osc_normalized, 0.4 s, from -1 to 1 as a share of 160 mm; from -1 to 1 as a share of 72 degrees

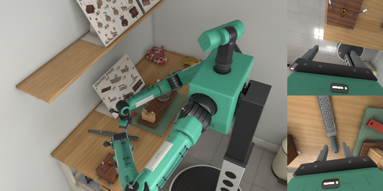R 566 128 81, -1 0 -100, 26 -96 0, 49. L 379 406 201, -1 0 -100, 1 -100 0, 110. Base. Camera -179 1010 1483, 40 -60 -69, -86 -51 -6

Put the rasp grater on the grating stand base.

[0.016, 0.046, -0.118, -0.004, -0.004, 0.004, 0.12, 0.000, 0.000, 0.000, 0.000, 0.000, 0.000, -1.00, 0.000, 0.000, 0.000]
